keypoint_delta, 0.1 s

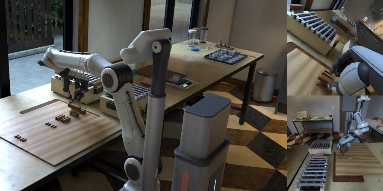R -296 757 1762, 4 100 6, 57 -7 82, 24, tips 22 44 177, 33 89 178, 9 90 178, -14 57 94, -30 55 84. Base. Camera 867, 3 38 93, 100 -8 0

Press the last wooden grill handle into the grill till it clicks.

R501500501497500496502500503t500500500r500500499l500500500 B500500500
